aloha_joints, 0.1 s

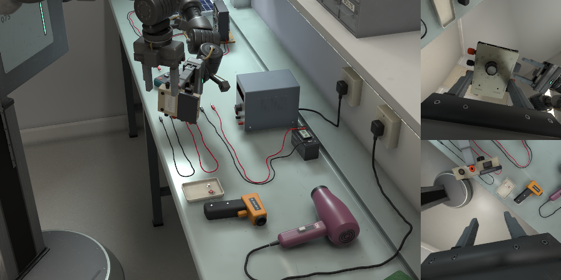R joints 129 -1 -126 77 -63 45 -104, 575 -64 303, 0 0 -100, 100 1 0, 57. L joints 75 44 -98 97 3 34 -12, 550 65 201, 3 -100 -8, 13 -7 99, 75. Torso joints 769. Camera 1246 -1245 1051, -35 76 -55, 91 41 -2
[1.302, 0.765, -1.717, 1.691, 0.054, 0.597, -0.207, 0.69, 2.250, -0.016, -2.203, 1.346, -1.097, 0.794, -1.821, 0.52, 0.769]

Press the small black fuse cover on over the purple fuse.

[1.401, 0.876, -1.771, 1.763, -0.067, 0.597, -0.026, 0.60, 2.285, 0.099, -2.204, 1.469, -1.103, 0.755, -1.835, 0.61, 0.769]
